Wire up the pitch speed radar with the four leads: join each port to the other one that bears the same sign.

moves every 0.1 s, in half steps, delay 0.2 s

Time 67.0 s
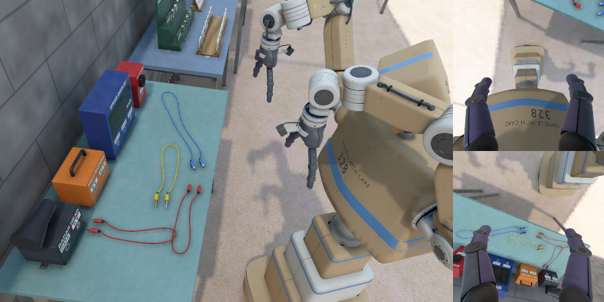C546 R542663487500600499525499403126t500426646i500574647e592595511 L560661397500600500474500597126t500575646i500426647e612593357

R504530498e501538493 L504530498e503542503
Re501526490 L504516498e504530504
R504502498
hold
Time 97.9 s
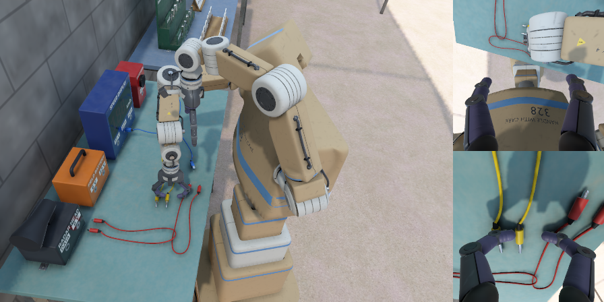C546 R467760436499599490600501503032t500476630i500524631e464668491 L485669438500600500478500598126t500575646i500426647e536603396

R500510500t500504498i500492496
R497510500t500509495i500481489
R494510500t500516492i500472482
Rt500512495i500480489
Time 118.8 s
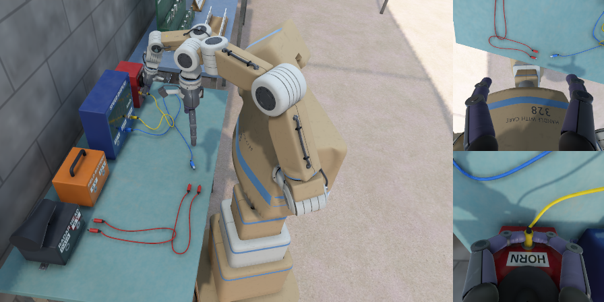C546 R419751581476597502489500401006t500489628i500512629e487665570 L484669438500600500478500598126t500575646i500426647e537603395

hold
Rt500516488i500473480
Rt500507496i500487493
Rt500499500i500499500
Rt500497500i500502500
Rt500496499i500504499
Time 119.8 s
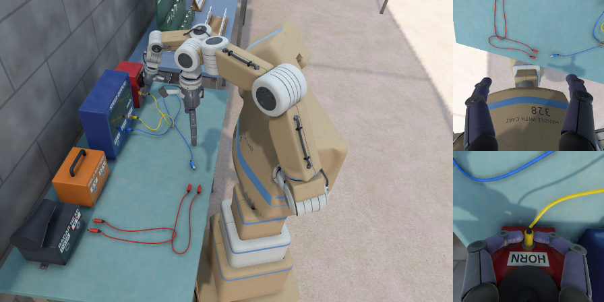C546 R419751581476597502489500401019t500482629i500517630e487665570 L485669438500600500478500598126t500575646i500426647e537603396

R507486498
R513476498
R515462498
R518450495501502499500
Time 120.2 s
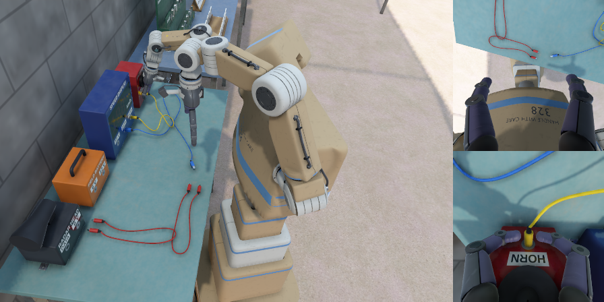C546 R419750581476597502489500401023t500480630i500520631e488665570 L484669438500600500478500598126t500575646i500426647e536603396

R534452469500508497500
R551462438500514494500
R557476411498522490500
R547486397496528486500
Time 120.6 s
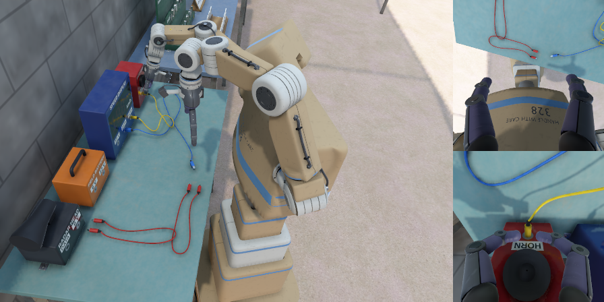C546 R423742579476597503487500401023t500480630i500519631e492662573 L484669438500600500478500598126t500575646i500426647e536603396

R537494393496530486500e468482476
R531498406496528486500e465472471
R526498424495522490500e470474473
R520496448495516493500e479484481
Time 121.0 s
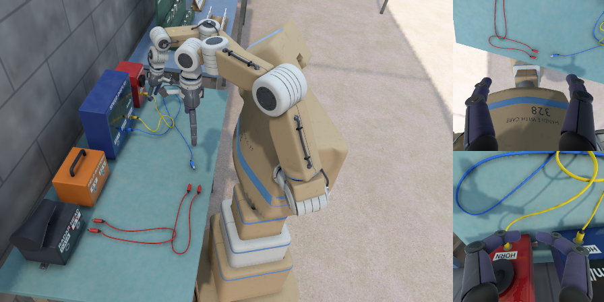C546 R433739560484599505470500405023t500480630i500519631e492660573 L484669438500600500478500598126t500575646i500426647e536603396

R511496470e485490487
hold
hold
hold
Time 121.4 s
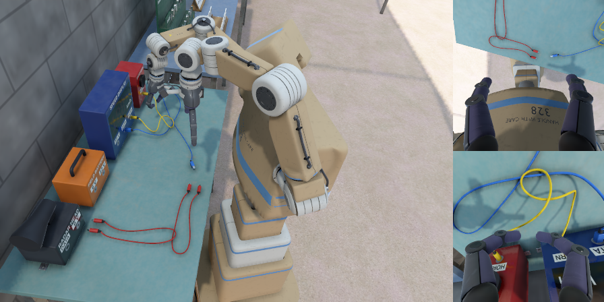C546 R436739548490599505458500409023t500480630i500519631e488656569 L485669438500600500478500598126t500575646i500426647e536603396

hold
R504490498e496506499 L504490498e499496504
R504474498e496504502 L504476498e499482504
R503458500500502500500e497488500 L504460498e499466504
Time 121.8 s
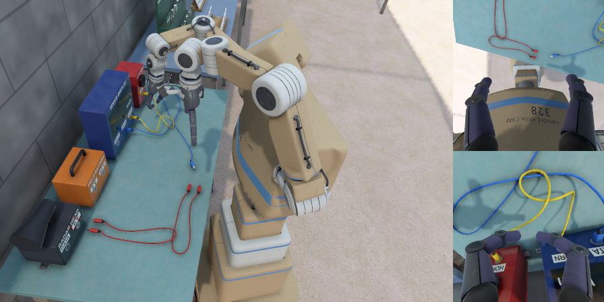C546 R436739548490599505458500409023t500480630i500519631e488656569 L484669438500600500478500598126t500575646i500426647e536603396

R503446500e497468497 L504448498e500458506
R501442499e497456497 L503442497e499458507
R503448497e497454497 L503448497e497460506
R503454497e497458497 L504456498e496460504
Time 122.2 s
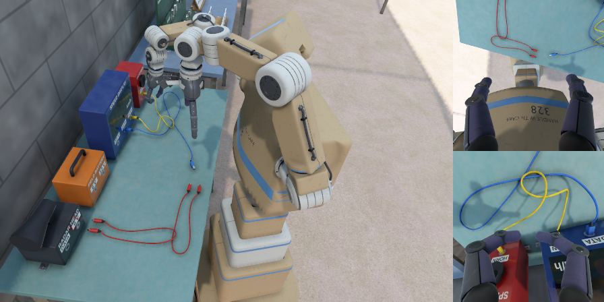C546 R436730548490599505457500410023t500480630i500519631e488653570 L485660438500600500478500598126t500575646i500426647e537597396

R503456497e497458497 L504458498e496460504
R501456499e497458497 L503458497e496460504
R503466500e497462497 L503468497e494460503
R504482498 L503484497
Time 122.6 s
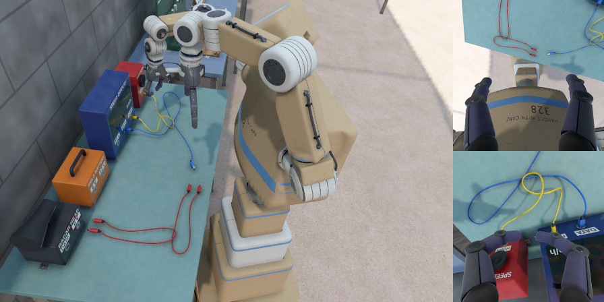C546 R436720548490599505457500410023t500480630i500519631e488642569 L485649438500600500478500598126t500575646i500426647e538585396

hold
hold
hold
hold
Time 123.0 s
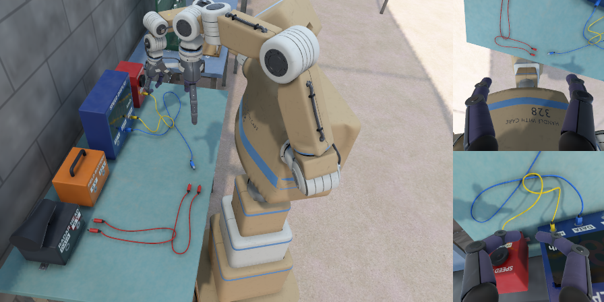C546 R436718548490599505457500410023t500480630i500519631e488639569 L484648438500600500478500598126t500575646i500426647e537582396

B500501501
B502506505
B505516512
B509528520
B512540529
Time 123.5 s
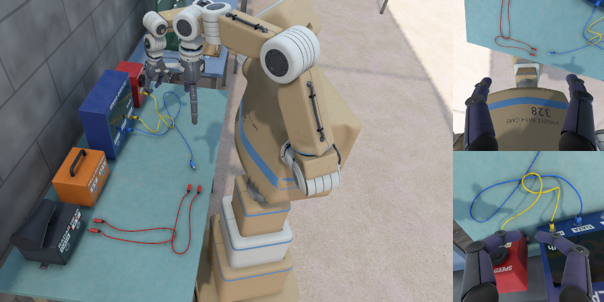C546 R436718547490599504458500409023t500480630i500519631e487639568 L485648437500600500478500597126t500575646i500426647e538582395

B514550536
B516557541
B517563545
B517564546
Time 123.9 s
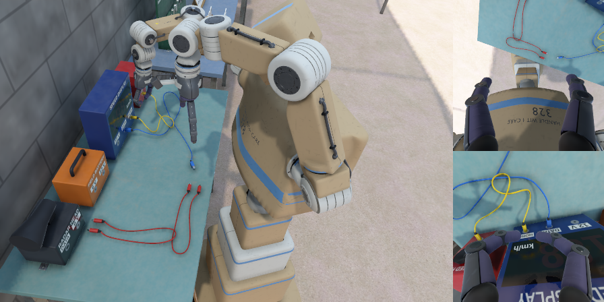C546 R427718521490599504465500406023t500480630i500519631e477639546 L484648415500600500470500595126t500575646i500426647e541582377

B517564546
B517561544
B516557540
B514550536
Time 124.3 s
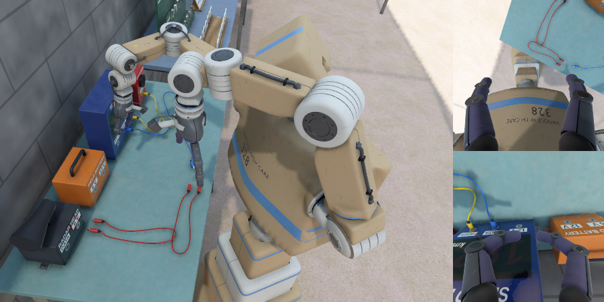C546 R418718471489599503479500402023t500480630i500519631e462639499 L490648374500600500456500590126t500575646i500426647e552582343

B511538528
B508528520
B505516512
hold
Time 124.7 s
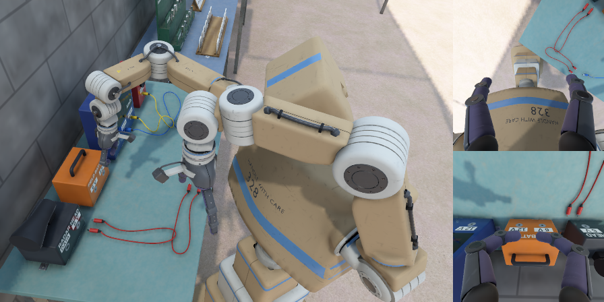C546 R415718439489599502488501401023t500480630i500519631e458639477 L496648350500600500448500586126t500575646i500426647e559582328

hold
hold
hold
hold
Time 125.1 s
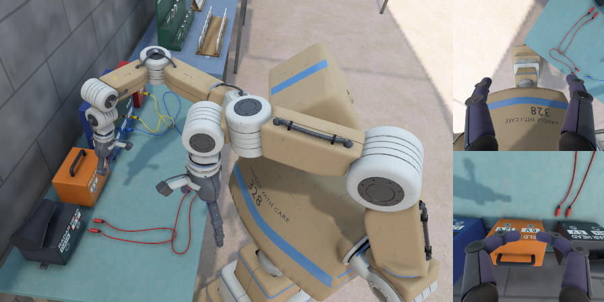C546 R415718433489599501490500400023t500480630i500519631e457639471 L497648346500600500447500585126t500575646i500426647e561582324

hold
hold
hold
R499510477t500496500i500505500e489492479
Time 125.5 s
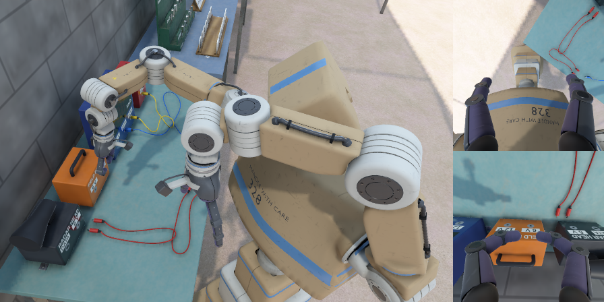C546 R415718433489599501490500400023t500480630i500519631e456639470 L497648345500600500447500585126t500575646i500426647e561582323

R493524451t500486502i500514502e478486456 L504498498
R486538426t500487503e467492429
R483548412t500491502
R483556406
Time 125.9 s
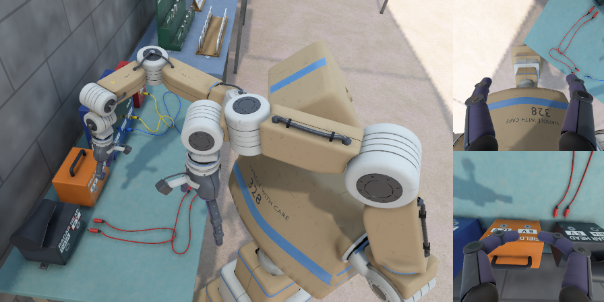C546 R414721429489599501490500400033t500475630i500524631e454638466 L497648346500600500447500585126t500575646i500426647e561582324

R484560407
R483568412
R486574417
R490572431
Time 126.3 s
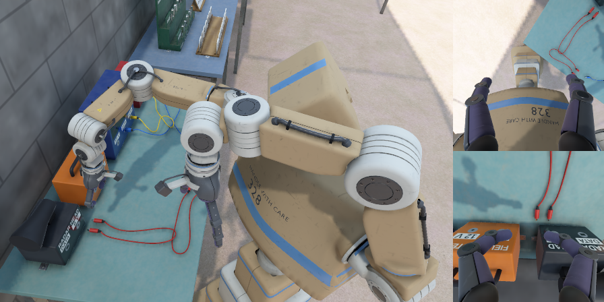C546 R409734407490599502490501401051t500466632i500533633e446644442 L497648345500600500447500585126t500575646i500426647e561582324

R493568445
R495552463
R499536477
R499518489
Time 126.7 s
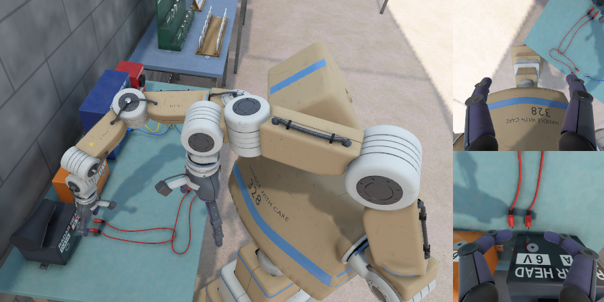C546 R406750394490599502490501400051t500466632i500533633e446654427 L497648345500600500447500585126t500575646i500426647e561582324

hold
hold
hold
hold
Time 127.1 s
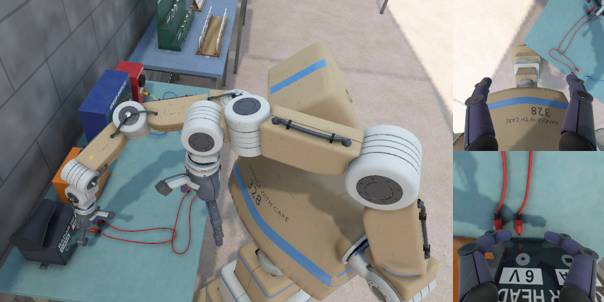C546 R406754392489599501490500400051t500466632i500533633e447656424 L497648345500600500447500585126t500575646i500426647e561582324

R507502501500498500500
R510510504500496500500
R510516504499496501500
R509518502499496501500
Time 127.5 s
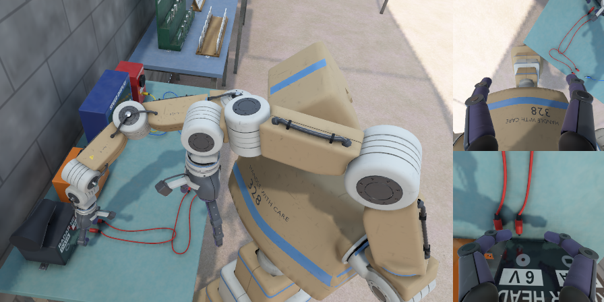C546 R406754392489599501491500400051t500466632i500533633e447656425 L497648345500600500447500585126t500575646i500426647e561582324

R506518503
R503514500
R504510498
R504506498t500507498i500495498
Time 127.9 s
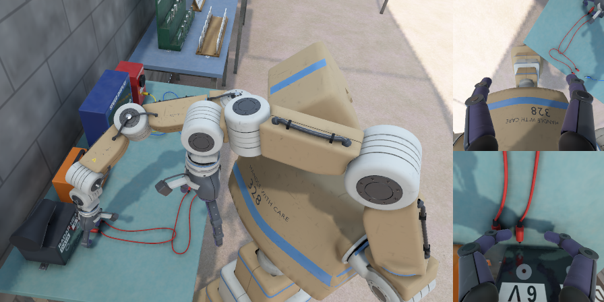C546 R407759393489599500493500400051t500466632i500533633e447659425 L497648345500600500447500585126t500575646i500426647e561582324

R503506503t500513498i500489498
R503506503i500489499
R504508504t500508500i500494500
Ri500495499
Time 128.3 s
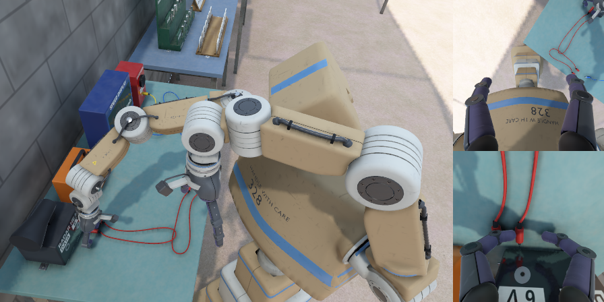C546 R407759393489599501493501400035t500475630i500526631e447660424 L497648345500600500447500585126t500575646i500426647e561582324

R505510507t500503499i500491496
R505508510t500508495i500481489
R503500506t500516490i500475483
R504496504t500496503i500506504
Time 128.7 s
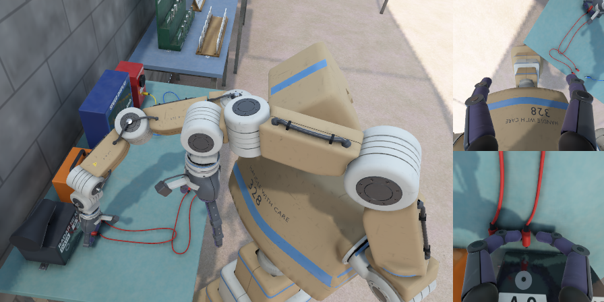C546 R407761393489599501493501400018t500482629i500517629e448661424 L497648345500600500447500585126t500575646i500426647e561582324

R504496504t500493505i500510507
R504496504t500492505i500512507
Rt500494503i500506502
Ri500504502
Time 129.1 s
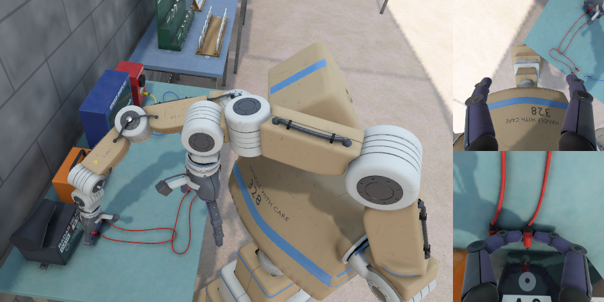C546 R407761394489599500493500400018t500482629i500517630e447661426 L497648345500600500447500585126t500575646i500426647e561582324

Rt500505502i500497501
Rt500506501i500496501
Rt500505500i500495500
R503502500t500503500i500495500
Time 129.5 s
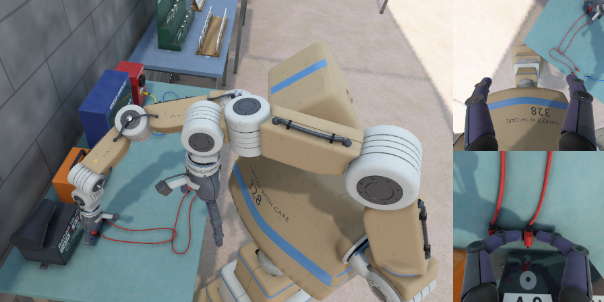C546 R407761394489599500493499400019t500482630i500518631e447660426 L497648345500600500447500585126t500575646i500426647e561582324

Rt500502500i500495500
Rt500497500i500498500
Rt500505496i500488493
Rt500514490i500477484
R504498501t500520486i500471476
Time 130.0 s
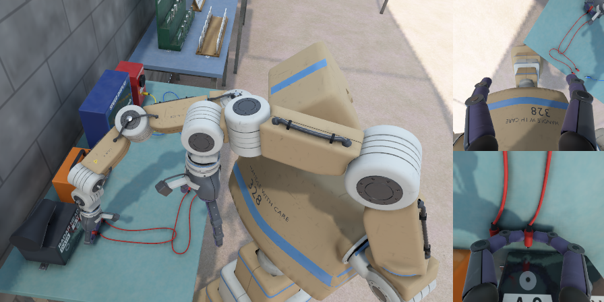C546 R407761394489599500493499400011t500485629i500513630e447661426 L497648345500600500447500585126t500575646i500426647e561582324

R504488501i500473478
R503476500t500520487i500471478
R503456500t500520487
R503442500
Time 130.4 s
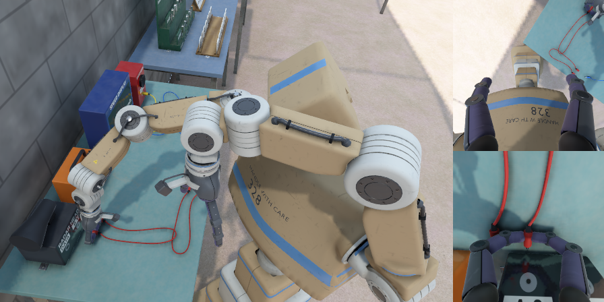C546 R407761395489599500493500400006t500487628i500511628e447660426 L497648345500600500447500585126t500575646i500426647e561582324

R506448500i500470476
R506460500
R504478501
hold
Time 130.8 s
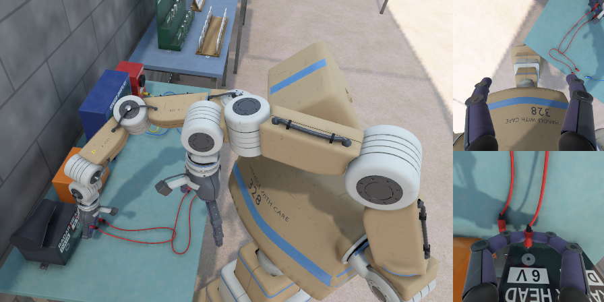C546 R407751395489599500493499400006t500488628i500511629e446654430 L497648345500600500447500585126t500575646i500426647e561582324

R503496500
hold
R504492501
R506470514
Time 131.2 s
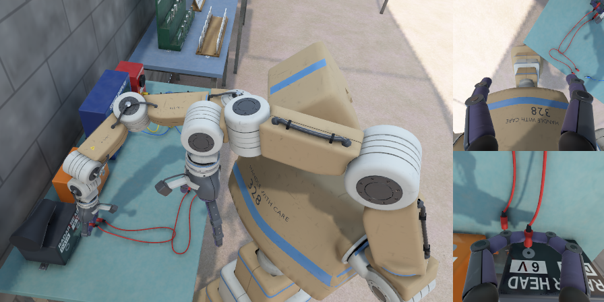C546 R407750395489599500493500400006t500488628i500511629e446653430 L497648345500600500447500585126t500575646i500426647e561582324

R511450532500502500500
R523448564501504499500e502464569
R537462593501504499500e507470596
R545488614501504499500e518486611
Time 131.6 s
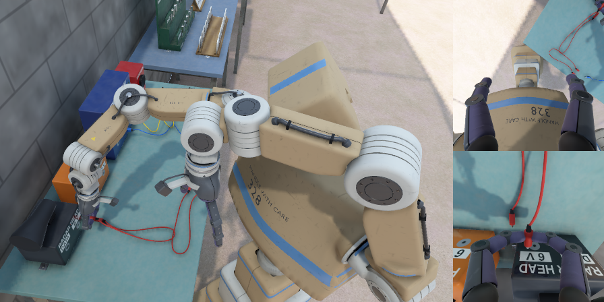C546 R408743399489599500492499400006t500488628i500511629e446650435 L497648345500600500447500585126t500575646i500426647e561582324

R542514617
R519536601501504499500
R494542578
R477536546501502499500
